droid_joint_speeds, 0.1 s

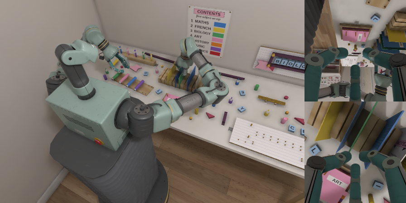R joints 75 36 -65 95 -141 109 -71, 585 -165 166, 23 19 -95, 1 -98 -19, 16, tips 0 -16 146, 14 8 147, -14 8 146. L joints 66 45 -40 131 -115 110 83, 381 108 271, 6 -57 -82, 82 50 -29, 29, tips 0 23 147, 19 -11 147, -20 -11 147. Torso joints 366. Base. Camera -271 -497 996, 52 37 -77, 46 -88 -10

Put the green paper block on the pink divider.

[0.03, -0.35, -0.28, -0.55, -0.21, -0.12, -0.09, 0.89, 0.000, 0.000, 0.000, 0.000, 0.000, 0.000, 0.000, 0.000, 0.000, 0.00, 0.00, 0.00, 0.01, 0.00, 0.00, 0.01, 0.79, 0.000, 0.000, 0.000, 0.000, 0.000, 0.000, 0.000, 0.000, 0.000, 0.000, 0.000, 0.000, 0.00]
